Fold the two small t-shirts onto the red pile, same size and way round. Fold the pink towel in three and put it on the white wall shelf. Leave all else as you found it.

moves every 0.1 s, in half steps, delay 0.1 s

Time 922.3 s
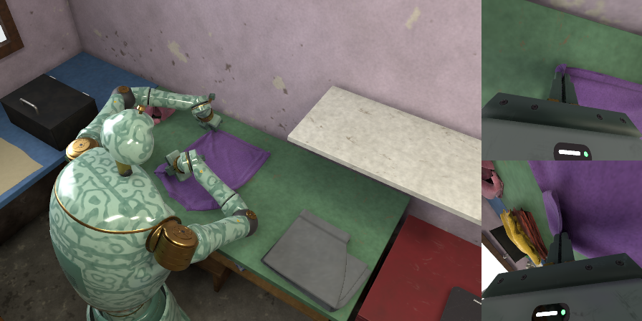C546 R427813540449571548549570448002e502795462 L470820603521591535583502445003e388755576

R524472490500498500500 L504480494505496503500
R530480488500492500500 L508484493506496504500
R531484486501488497500 L510486491506498504500
R534488483503484495500 L513488489506498504500
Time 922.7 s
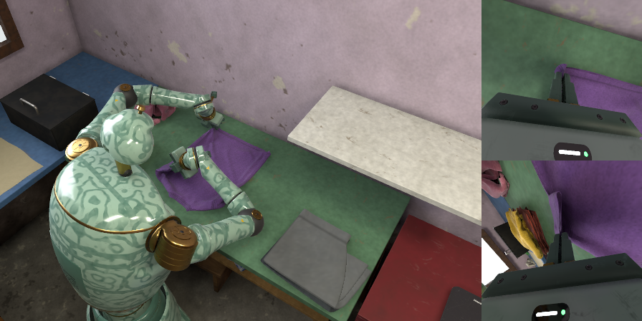C546 R434807537447571546551570450002e507791460 L472816602518590539585506447003e391751576

R536490482503482495500 L515490487506496504500
R540492481501482496500 L517490488506496504500
R540494481501484496500 L519492488505498503500
R539496479503484495500 L517494488505498503500
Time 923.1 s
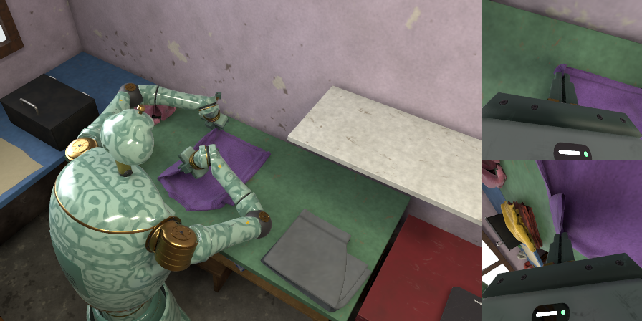C546 R442805533444573540560569458002e513787456 L475814599514589543585511449003e396749574

R537500479503482495500 L515496487506496504500
R536502482501482497500 L517500486506496504500
R535506484501484497500 L515502489506496504500
R532514483501486496500 L513506489504498505500
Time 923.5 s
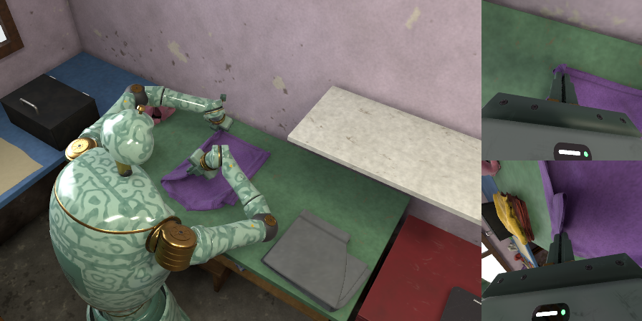C546 R451805529441574533566568467002e518785451 L479814597510588547586516452003e402749571

R532520483501486496500 L513508489503498503500
R532524483503484495500 L513512489505498503500
R530528484503484495500 L512514492506496504500
R527528485501486496500 L511514490
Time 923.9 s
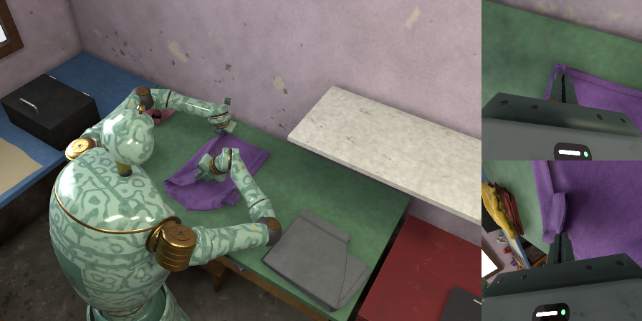C546 R458810526440575527572566477002e521784446 L482816595506586550587520454003e408749569

R523526486501488496500 L510512492503498503500
R518520490501492497500 L506510494
R513514494499494498500 L503508495503498501500
R505506496499496498500 L501504497
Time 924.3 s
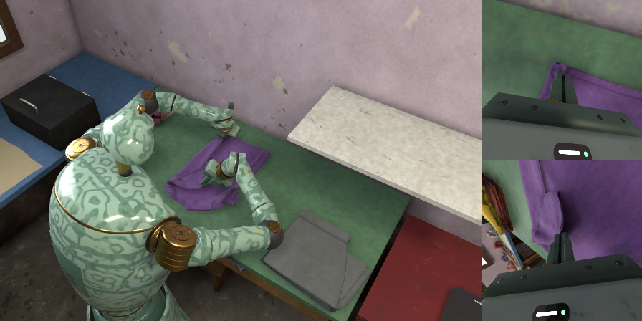C546 R463815523439576523574565482002e522784443 L484819593504586552587523456003e412751566

hold
hold
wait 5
R499500498500500500513 L500498500500500500512
hold
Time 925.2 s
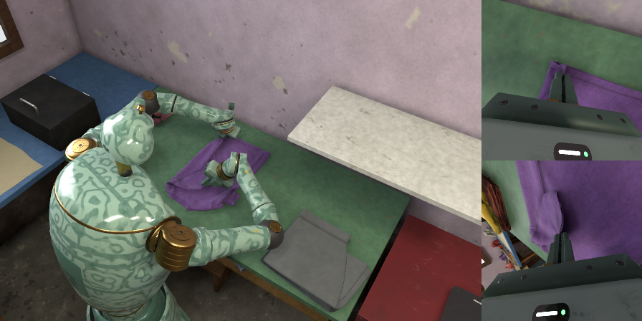C546 R463816523440577522575564483002e522784443 L485819593503585552587523457003e413752566

hold
R498498501
hold
hold
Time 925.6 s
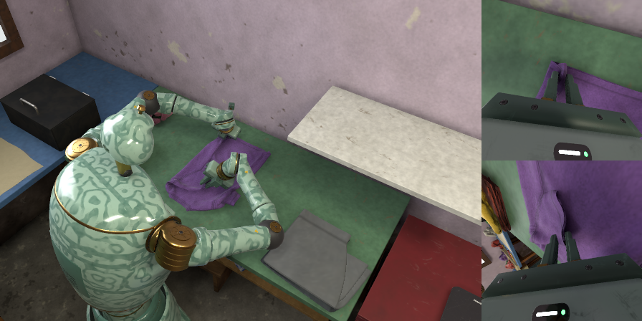C546 R463816523440577522575564483015e522784443 L485819593503585552587523456015e413752566

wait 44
R499498498500500500507 L499498498500500500510
R506496494 L508498491
R515494489502500499507 L520496485500500500511
R527482481 L532486477
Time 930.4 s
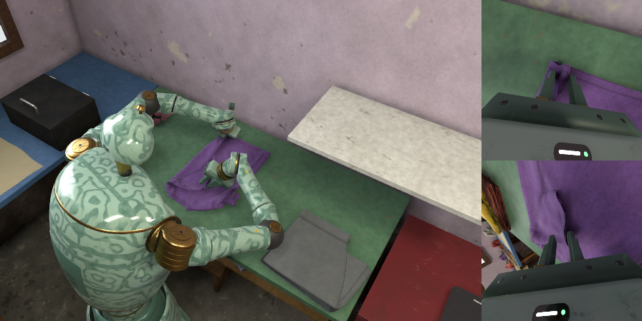C546 R464816523440577522575564483022e522784443 L485819593503585552587523457025e414752565

R538470473500500500504 L539476472500500500503
R537464471497502499500 L539466471497502499500
R532462475496506493500 L534462470494504496500
R526462477494510487500 L526460470493506492500
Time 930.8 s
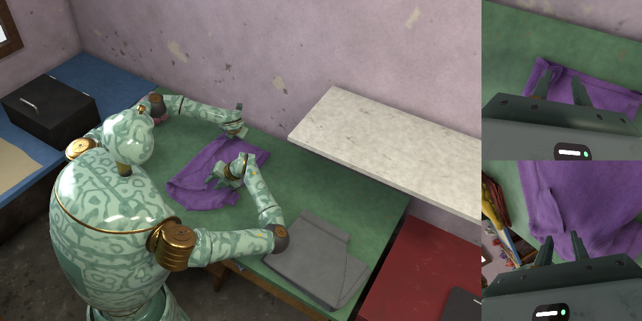C546 R471810518440577523575564483033e526780437 L494815587504586551587523456039e421750560

R522466478492514482504 L521462468491506490500
R519470479491516478500 L517462469488508489500
R516472478491518478500 L515464468486508490500
R517474480491518478500 L515468470486508490500
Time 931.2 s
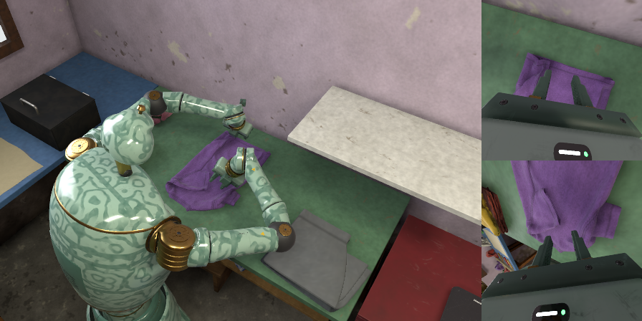C546 R477803513453585524580552471037e529772434 L499807581512589545586513450039e421746560

R517478480491516478500 L517472467486508488500
R519482481487514479500 L521478468488508489500
R522484482485512480503 L526484469489508491500
R525486481482510478500 L532488469489506491500
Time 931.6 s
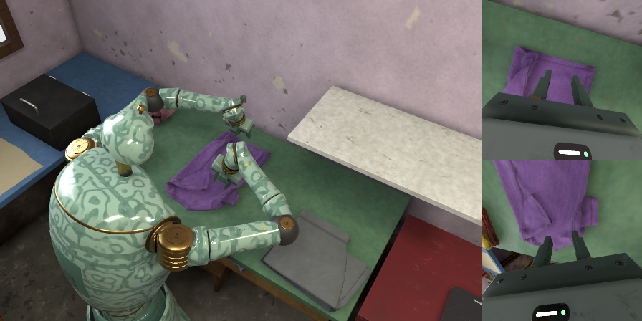C546 R481798508472593522583535457037e531762434 L503800574522591534583501445039e419745561

R525490481481510479500 L534488468491504490500
R524492482481508481500 L535490472493504492500
R520494485484506484500 L532492475493504492500
R517496488487504487500 L525496479494504494500
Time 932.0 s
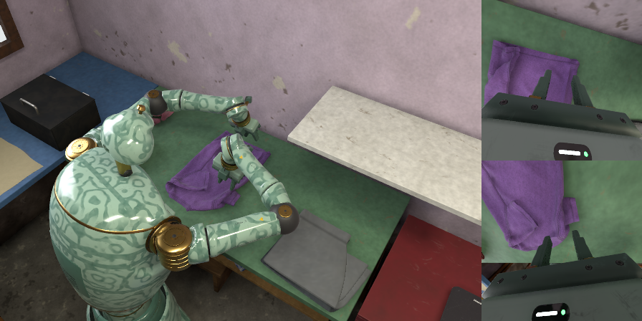C546 R486796505488599510584516447040e530753437 L511798567529592527581492442039e423746558

R512496492491504490500 L518498486495504497500
L510498491497502499500
R501498497
R499500498499500498500
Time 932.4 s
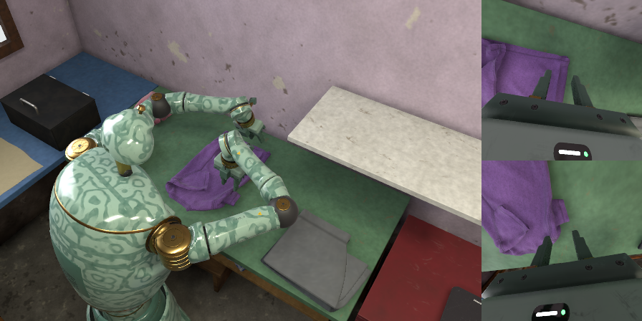C546 R489795503495600504583506444040e529749439 L515798564532592522579487440039e425747556

hold
L500500500
R500508500 L504510501
R503522501500500500496 L509522501503498501500
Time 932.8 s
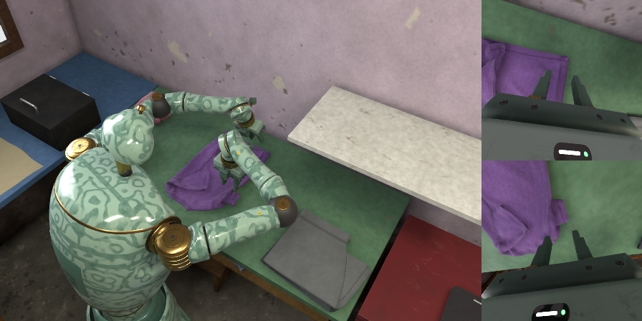C546 R489795503496600503583505444040e529749439 L515798564532592523579487440039e425747556

R508540504497500499500 L514536504503498503500
R509554503497500497500 L520550504503498503500
R508558506 L522558503503498503500
R508558506499500496497 L522556503506498504500
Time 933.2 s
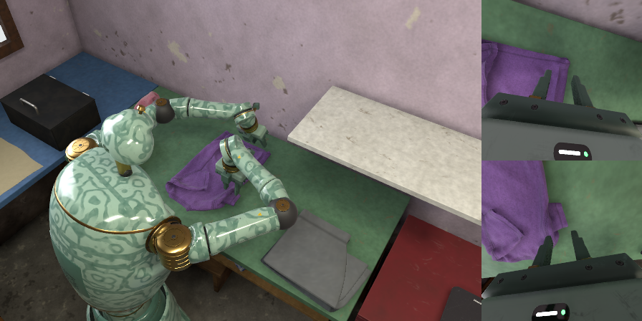C546 R491804504497600502583503444036e529753440 L518806565530592524580490441039e430752552

R508554504 L520550504506498504500
R506548504499498496500 L518546505503498503497
R505536503 L514536504503498501500
R503524501499500498500 L509522501
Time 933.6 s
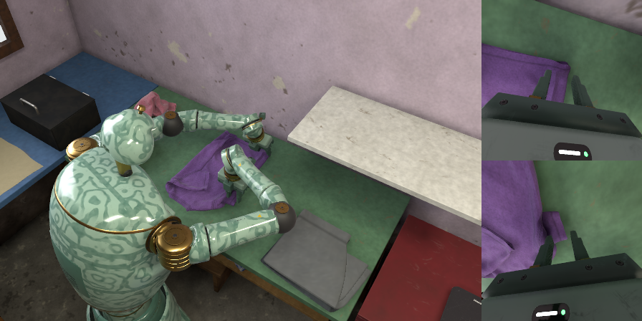C546 R493816505499600500583501444033e529759441 L523818566526593527581494442037e437759543

R502512499 L504510499
L502502499
hold
hold
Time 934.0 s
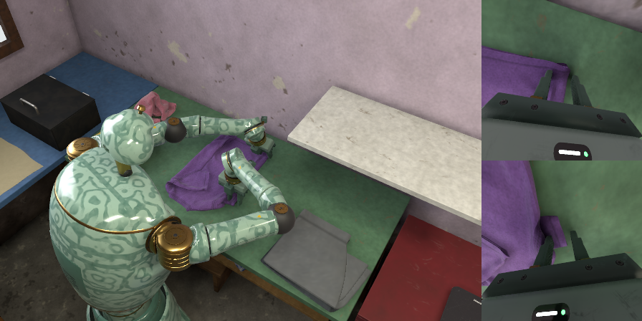C546 R493820505500600500583500444033e528761442 L524821566526592528582495442036e439761539

hold
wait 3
R498500501 L500500500
R498502501 L500502500
R499504498 L500504500
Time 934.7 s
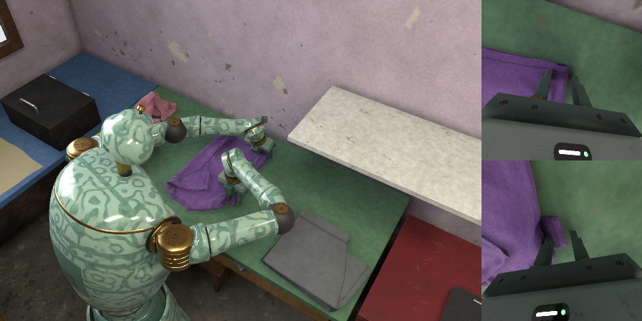C546 R493820505500600500583500444033e528761442 L525822566526592528582495442036e439761539

hold
L500502500
R498502501
L501502502
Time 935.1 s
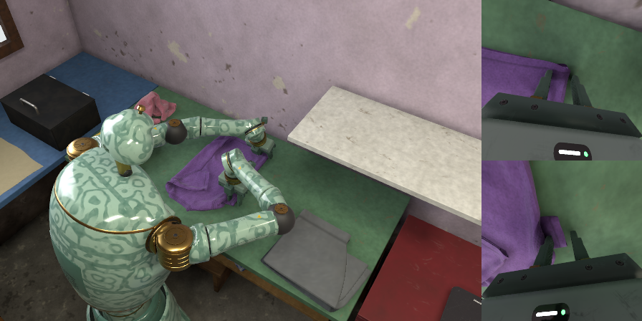C546 R493820505500600500583500444033e528761442 L525823566526592528582495442036e440762538

R500500500500500500495 L499502503501500502495
R500500500
R498502501500500500495 L497502503500500500489
L495502504
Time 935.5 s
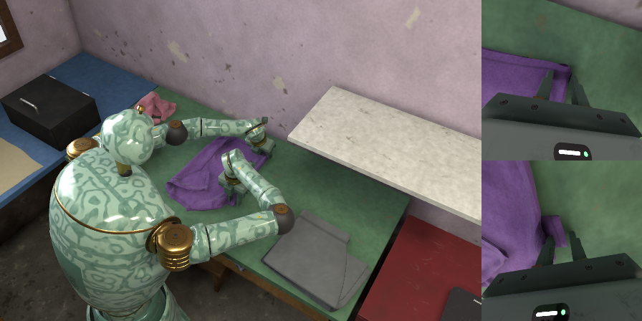C546 R493821505500600500583500444023e528761442 L525823567525593528582496442025e440762536

R498500501500500500492 L495502504499500498490
R498502501 L495502504500498500490
R498502501499500498497 L494502502500500500497
L494502502
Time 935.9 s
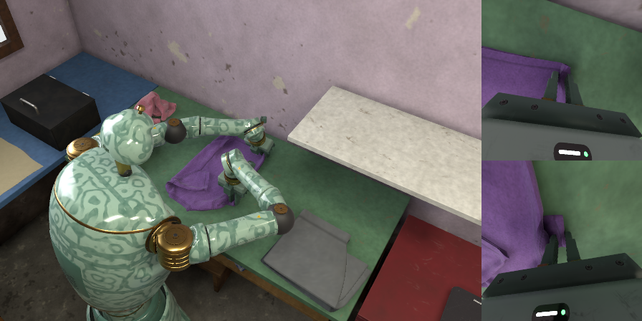C546 R493821506500600500583500445013e528762442 L524823567525592529582495443012e439762539

R498502501500500500494 L495502504500500500494
R498502501500500500494 L495502504500498500494
L495502504
hold
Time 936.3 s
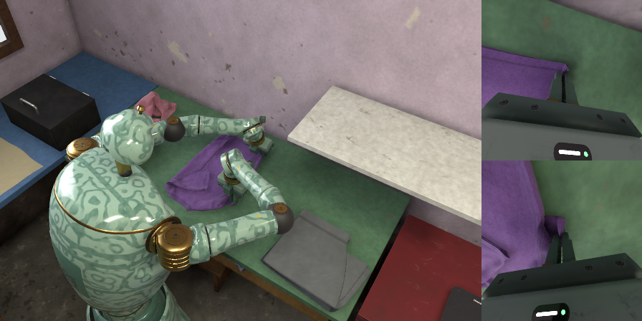C546 R493821506500600500583500444005e528762442 L523823568526592529582495443004e438762541

hold
L498504501
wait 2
R506496494501500504500 L498500501
R513490487505500509500 L498496501
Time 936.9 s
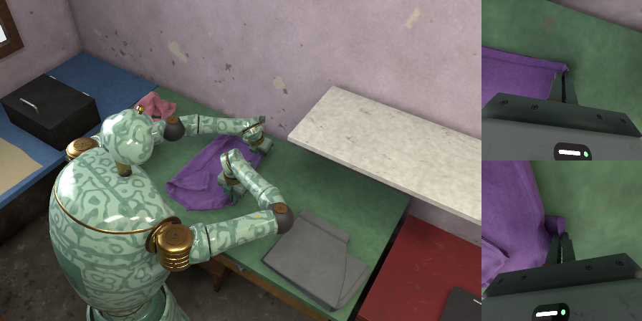C546 R493821506500600500583500444005e528762443 L523823568526592529582495443004e437762542

R516480484509500514500 L497492499499502498500
R516470484512502517500 L497488497
R508466491511502515495 L496484499499502498500
R499464498508502510500 L496484501499502498500
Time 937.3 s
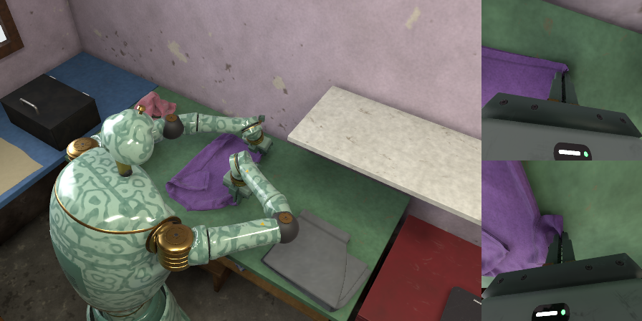C546 R496817503491599506582511444004e531762433 L522821568527592528581494442003e436761544

R489460506502502506500 L495484504499502496500
R479456513499502503500 L492486502498502494500
R474456517500504500500 L489486506
R471458520500504500500 L489486506499502496500
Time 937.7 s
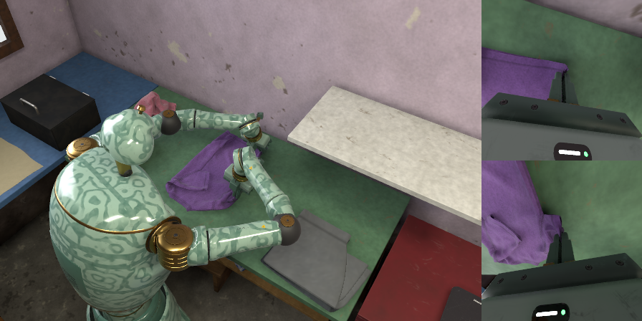C546 R494808504485599509581517444003e532760433 L521818569530592527580491441003e433759548

R469468521498504501500 L489488506498502494500
R467476521497506499500 L486490509498502494500
R466480524496506495500 L484490509499502496500
R464482526496506495500 L484488509499502496500
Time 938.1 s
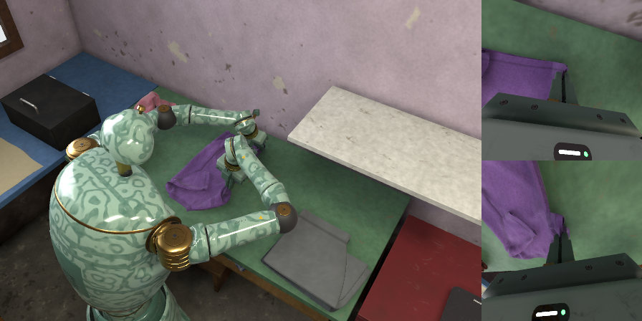C546 R487801509486599508579516440003e529756440 L519816570533591526579488440003e428758554

R460486526496508495500 L483490512498502494500
R461488528496508495500 L483492512
R461490528496508495500 L482494510499502496500
R460494526496508495500 L482494510499502496500
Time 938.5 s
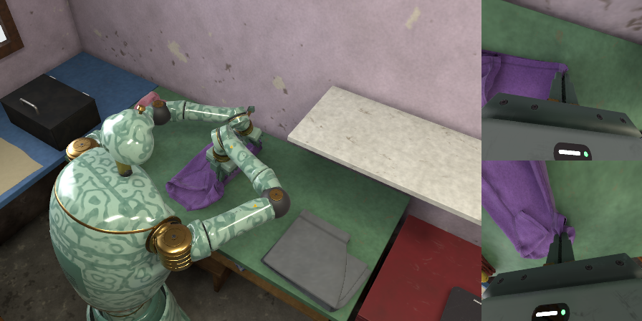C546 R479798515491599506576510436003e524752451 L515814573536590524578485439003e423757559

R460500526496508493500 L484498509499502496500
R462506525496508493500 L487500511499502496500
R464512524496508495500 L486502509499502496500
R464518524496508495500 L485504507499502496500
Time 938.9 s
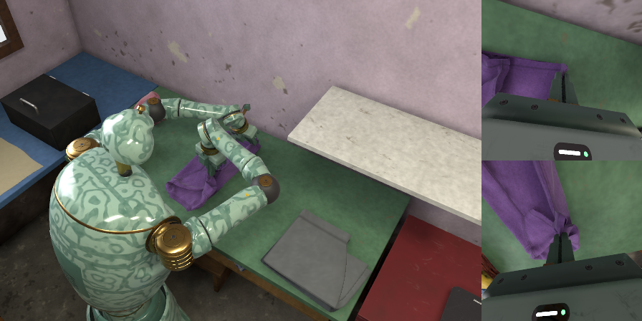C546 R470798520496600502572504431003e517750462 L512813575540589523577482438003e418758563

R463522522496508495500 L486506509499502496500
R465526522498508494500 L488508508
R469526521498508494500 L487508506499502496500
R469528521496510495500 L489508506
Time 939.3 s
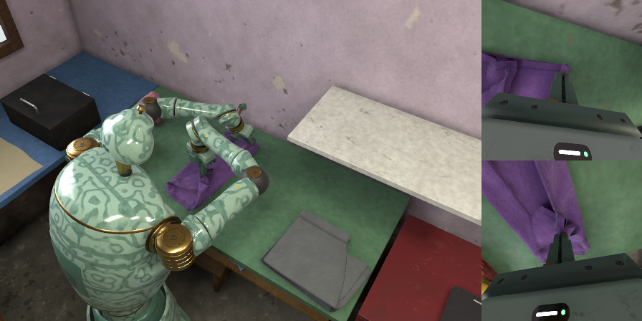C546 R462803526501600499568499427003e509751470 L509815577542588522575480437003e414759566

R471530520498510494500 L488508508499500496500
R472530517498508494500 L489510506499502496500
R475530514498508494500 L491510505
R481528512499508496500 L492510502497502499500
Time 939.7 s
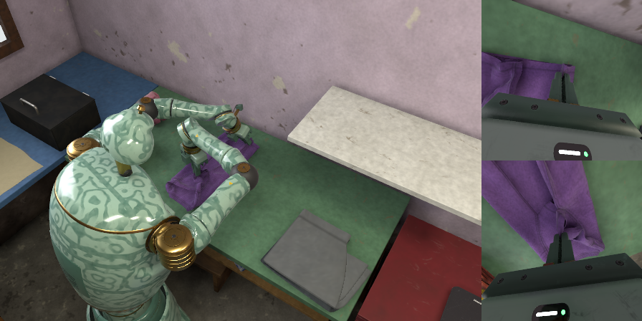C546 R456810530505600496563494422002e501754477 L506817579545587521574477437003e410761568

R486522509499506498500 L494508502
R489516504499504498500 L496504501499500498500
L498502501
R498500501
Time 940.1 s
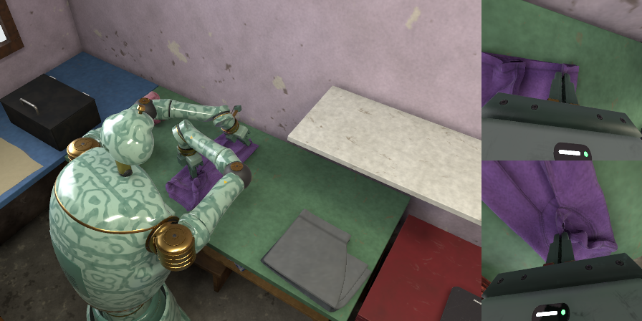C546 R453815532507600495559492419002e496757480 L505819579546587519573475436003e408763569

hold
hold
hold
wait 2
R499498498500500500513 L499498498500500500512
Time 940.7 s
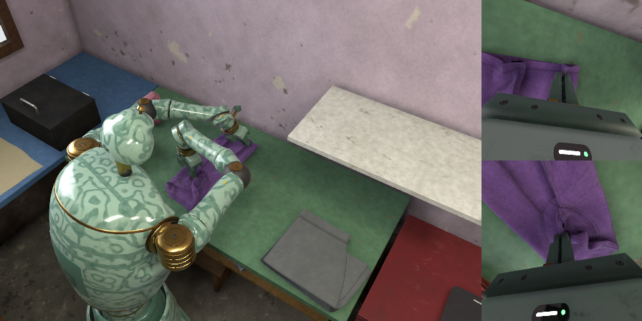C546 R452815533507600495559492419002e496757480 L505819579546587519573475436003e408763569

hold
hold
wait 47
R498500501500500500504 L496498501500500500505
R489502506 L488498508
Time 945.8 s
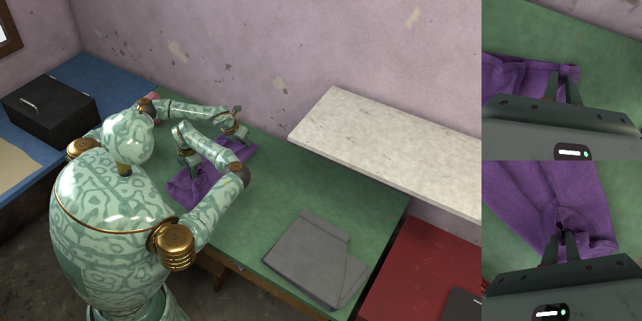C546 R452815532507600495559492419015e496757480 L505819579546587519573475436015e408763569

R477504514500500500504 L477496514500500500516
R467502521504498507500 L467492521
R462500525511496513500 L459486528
R469498521512496517500 L458482526
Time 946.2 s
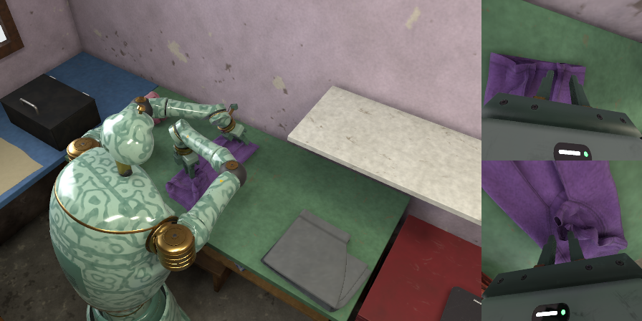C546 R448816535505600496559494420023e493758482 L501819582546587519573475436031e403763571

R478494511512494517505 L460478519499498503503
R494486502510492511500 L460470513497496505500
R508478493506492506500 L459462509496494508500
R515468487504492505500 L458456505496494508500
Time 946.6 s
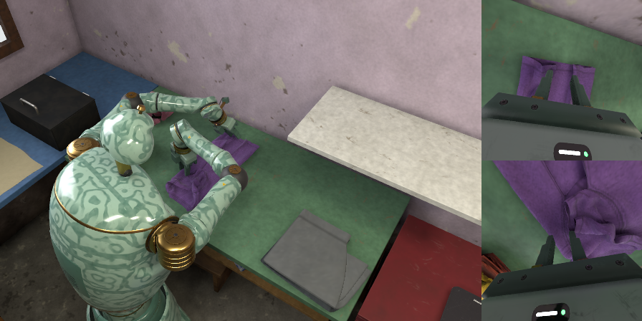C546 R444814538493600504563508423028e495762481 L492814587544588519574476438034e395760574

R520462485504494505505e530492482 L459452503496494508500
R524458482504494505500 L458448499496492508500
R527456479504492505503 L457446497496492508503
R529454478505492503500 L458446495496494508500
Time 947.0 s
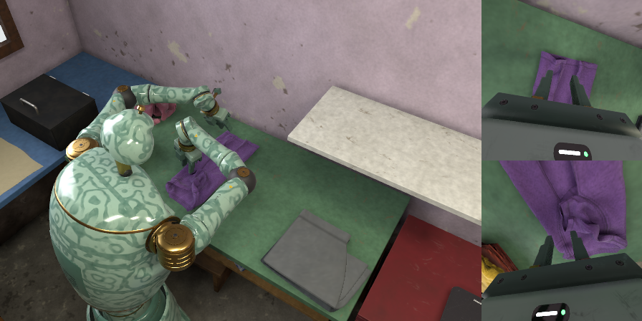C546 R448807535489599507567513427033e501759477 L482803588538590519579478443034e389753576

R527458479503492503500 L460450492496494506500
R527464479503492503500 L459454490496492506500
R529466480503494501500 L461456490496492506500
R532468477502496499500 L462458485493492504500
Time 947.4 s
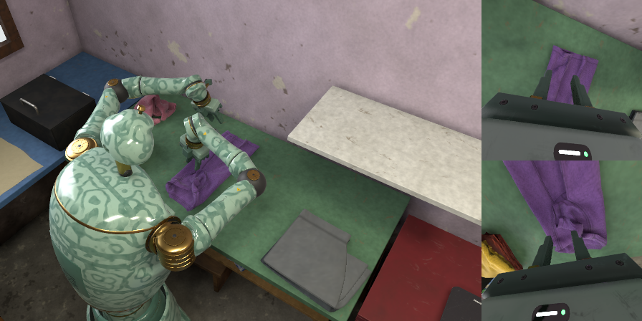C546 R454798531486598510571517431036e509755471 L473792587534592518583480448037e383746577

R532470477501496497500 L460460479493490504500
R534470474501496497500 L458462476493490504500
R538470473501496497500 L457462472493492504500
R539472472501496497500 L458462467493492504500
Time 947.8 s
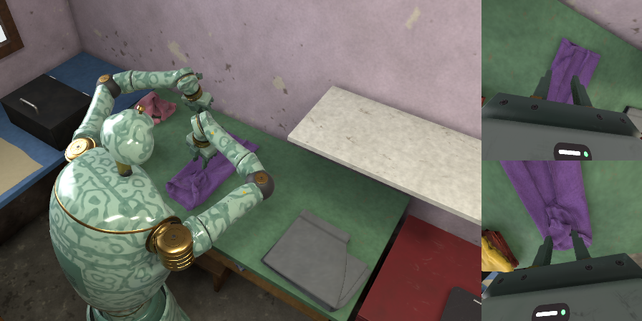C546 R462791526487598511573517434036e515751465 L464784583530594516587480455037e376741577

R539474471502494499500 L457464465493490504500
R538476473 L462468466495492504500
R532480477499496498500 L467474469494494502500
R525484481 L475480474494494502500
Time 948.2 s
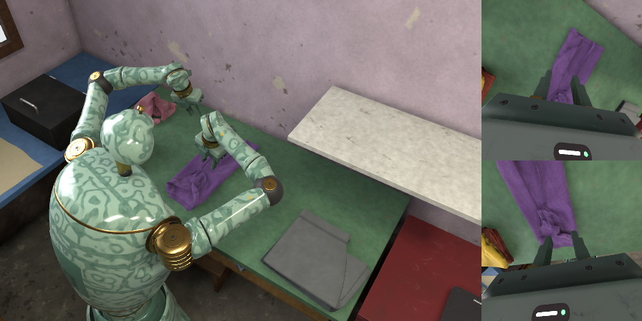C546 R471785520487598512576518437036e521747456 L455776576526596514590481461037e370737576

R517490486 L482486483
R508494493502500499500 L491492490
hold
hold
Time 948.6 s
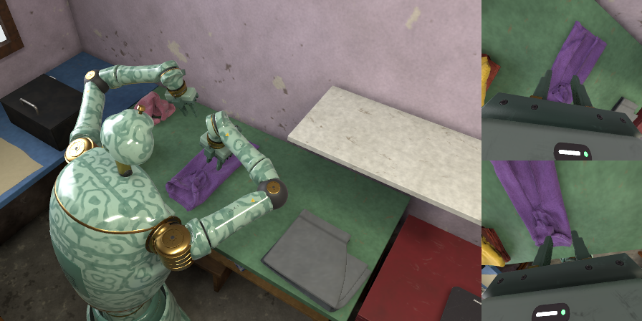C546 R475783517488598512577518438036e523745453 L451773572525596512591480464037e368736576

hold
R491506511497504499500
R483514525496508499497
R475524540496512499500
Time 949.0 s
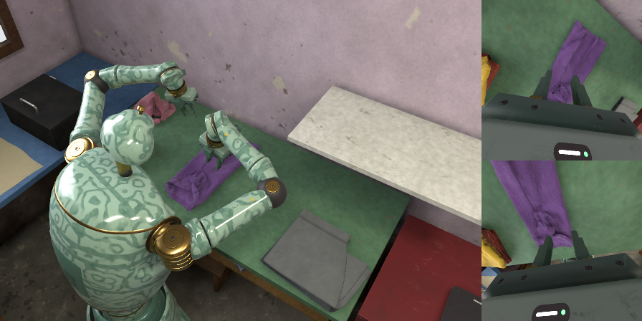C546 R474784519488599511575516436036e522745454 L451773572525596512591481464037e368736576

R471532547495516497500
R469538546495518497500
R471540541495520497497 L500498500500498500500
R475542533495520497500
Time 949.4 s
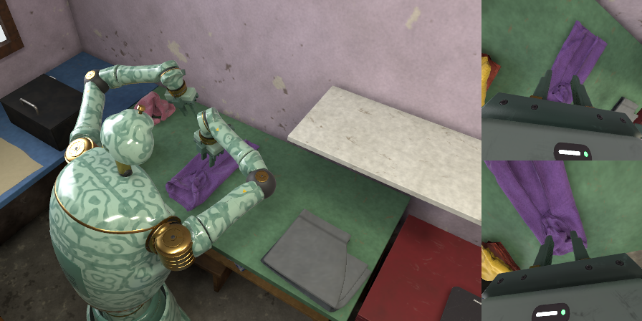C546 R467791529491599508567512427030e515748464 L451773572525596512591481465037e368736576

R478544528495518497500
R480546521495518497500
R484548516495518497497e477536520
R487550511497512499500
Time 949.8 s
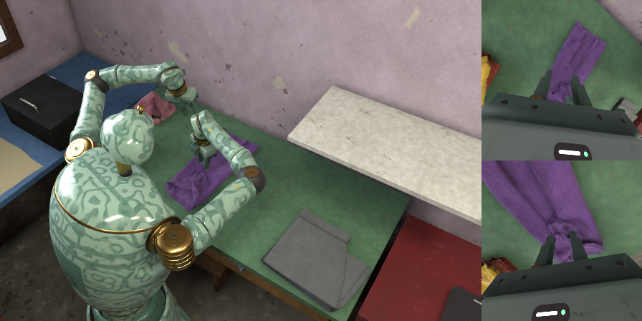C546 R463802535494600504556507417027e508753472 L451773572525596512592481465037e368736576

R489552506498506501500 L499500498
R492550502
R494544500500502500500
R496534499
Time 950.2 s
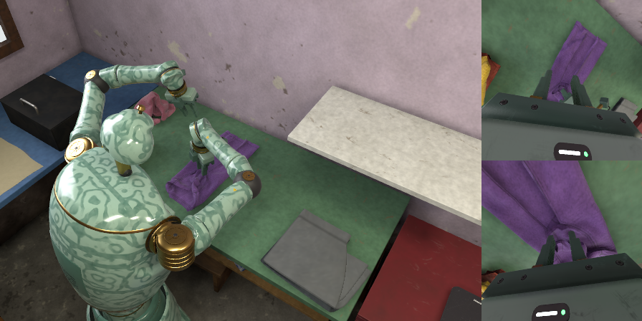C546 R461813536494600503552506415027e504761474 L451773572525596512592481465037e368736576

R497524499
R499512498
hold
hold
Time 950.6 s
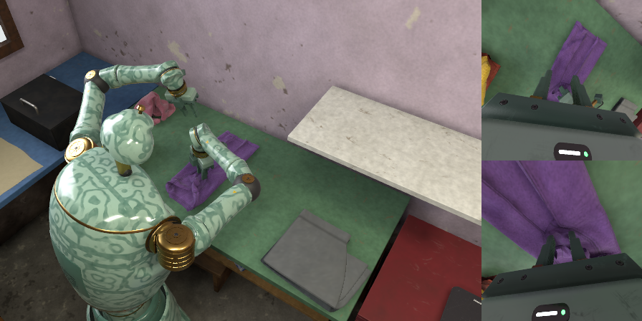C546 R460818536494600503551506414027e504764474 L451773572525596512592481465037e368736576

hold
R491498497502500499497
R479498492502500499494
R468498487
R461498483
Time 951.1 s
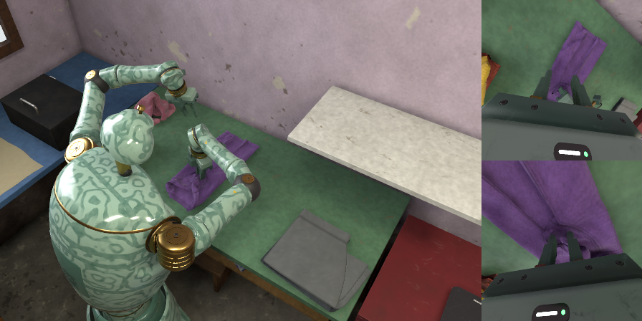C546 R458818535494600504551506414021e504765474 L451773572525596512592481465037e368736576

R456498481
R453498479
R451498478
R453498479
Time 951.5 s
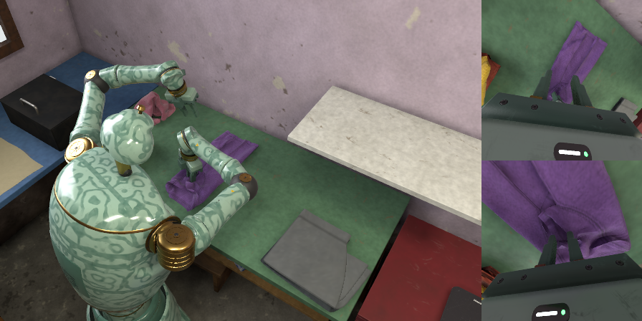C546 R449817531494600504551506414021e501765476 L451773572525596512592481465037e368736576

R464496480500498500500
R476490478501496502505
R489478478503496501500
R498466480503494501504
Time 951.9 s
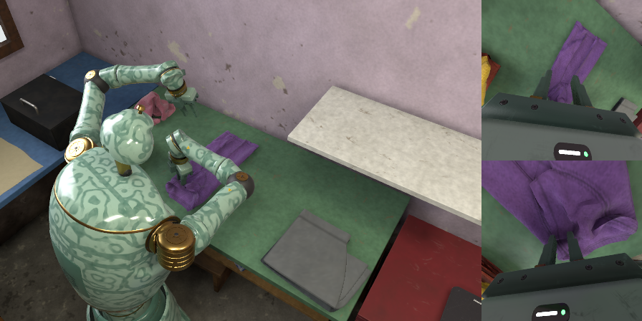C546 R441816527494600504553507415026e499766477 L451773572525596512592481465037e368736576

R502454480501494502500
R505448482501494502503
R508450485501492502500
R513454487503492501500
